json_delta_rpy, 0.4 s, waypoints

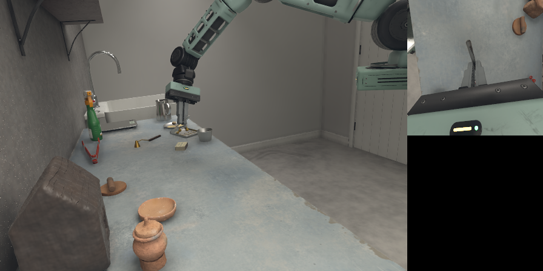R 813 38 122, -14 48 -86, 54 77 34, 5. Camera 334 765 316, 46 -84 -28, -88 -46 -9

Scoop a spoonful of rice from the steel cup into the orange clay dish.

{"arm": {"position": {"x": -3.1, "y": -59.0, "z": 22.5}, "rotation": {"roll": 10.6, "pitch": 16.6, "yaw": -15.6}, "grip": 0.00}}
